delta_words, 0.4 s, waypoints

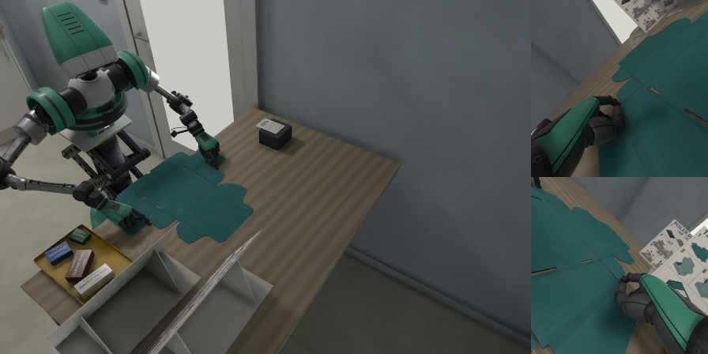R -519 1117 920, 21 98 -6, 94 -22 -25, 0, tips 33 78 94, 29 109 121, 5 41 64, -10 38 59, -22 37 54. L -261 1117 1282, 16 98 -15, -70 22 68, 0, tips 33 -78 94, 29 -109 121, 5 -40 64, -10 -38 59, -22 -37 55. Base. Camera 1931, -1 69 73, 100 1 0

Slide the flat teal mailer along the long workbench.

R right 1 down 4 tipleft 1t500500500i500493502m500500501r500500500l500500500 L down 4 near 1 tipaway 1 tipleft 1t500499500i501505502m500500500r500500500l500500500 B499500499
